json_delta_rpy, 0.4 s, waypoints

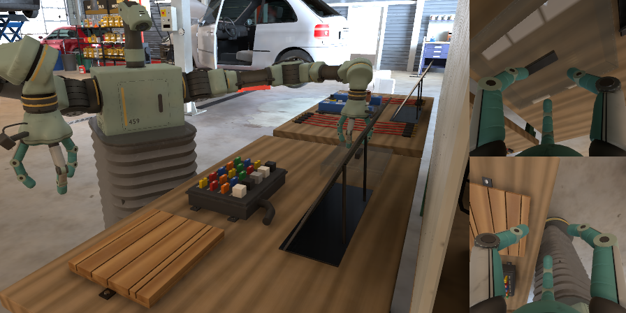R 497 -308 1041, -6 -2 -100, -97 -24 6, 70, tips 0 -43 146, 37 22 146, -37 22 146. L 429 629 955, 0 0 -100, 52 -86 0, 71, tips 0 43 146, 38 -22 146, -38 -22 146. Base. Camera 1266 -310 1334, -82 46 -34, 49 87 -1

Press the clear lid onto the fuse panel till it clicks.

{"right": {"position": {"x": 0.2, "y": -0.1, "z": -0.2}, "thumb": {"thumb_x": 0.0, "thumb_y": 0.4, "thumb_z": 0.1}, "index": {"index_x": -0.2, "index_y": 0.1, "index_z": -0.1}, "middle": {"middle_x": 0.3, "middle_y": -0.2, "middle_z": 0.1}}, "left": {"position": {"x": 26.8, "y": 12.3, "z": -19.5}, "rotation": {"roll": 0.2, "pitch": -0.1, "yaw": 0.0}, "index": {"index_x": 0.3, "index_y": -0.1, "index_z": 0.0}, "middle": {"middle_x": -0.3, "middle_y": -0.2, "middle_z": 0.0}}}
